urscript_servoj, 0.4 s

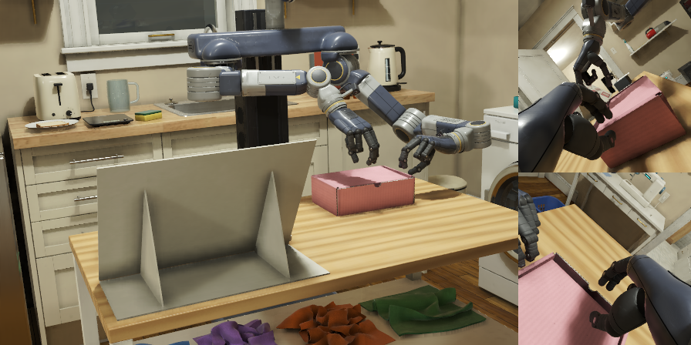R joints 25 93 -92 92 58 -62 66, 566 -9 133, 6 11 -99, 97 22 9, 41, tips 15 20 124, 24 76 125, 6 77 125, -10 40 66, -22 39 60. L joints 36 55 -47 46 118 -94 -91, 551 145 83, 0 -70 -72, 0 72 -70, 18, tips 15 -33 122, 23 -65 125, 6 -66 124, -10 -40 64, -22 -39 58. Torso joints 484. Base. Camera 1949 -869 494, -90 37 -23, 39 92 -5
servoj([0.4321, 1.6232, -1.6068, 1.6029, 1.0136, -1.0759, 1.1445]) # right
rq_move(146) # right
set_thumb([0.015, 0.020, 0.124]) # right
set_index([0.024, 0.076, 0.125]) # right
set_middle([0.006, 0.077, 0.125]) # right
set_ring([-0.010, 0.040, 0.066]) # right
set_little([-0.022, 0.039, 0.060]) # right
servoj([0.6268, 0.9517, -0.8205, 0.8036, 2.0542, -1.6428, -1.5924]) # left
rq_move(208) # left
set_thumb([0.015, -0.033, 0.122]) # left
set_index([0.023, -0.065, 0.125]) # left
set_middle([0.006, -0.066, 0.124]) # left
set_ring([-0.010, -0.040, 0.064]) # left
set_little([-0.022, -0.039, 0.058]) # left
set_torso([0.484])
set_base([0.000, 0.000, 0.0000])

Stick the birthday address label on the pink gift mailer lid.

servoj([0.5809, 1.6740, -1.5970, 1.5964, 1.2957, -1.0558, 0.6431]) # right
rq_move(130) # right
set_thumb([0.015, 0.016, 0.125]) # right
set_index([0.024, 0.078, 0.126]) # right
set_middle([0.006, 0.078, 0.126]) # right
servoj([0.6474, 0.9676, -0.8197, 0.8618, 2.0459, -1.6392, -1.5293]) # left
rq_move(200) # left
set_thumb([0.015, -0.028, 0.125]) # left
set_index([0.024, -0.065, 0.125]) # left
set_middle([0.006, -0.066, 0.125]) # left
set_ring([-0.010, -0.040, 0.066]) # left
set_little([-0.022, -0.039, 0.059]) # left
set_torso([0.483])
set_base([0.000, 0.000, 0.0002])
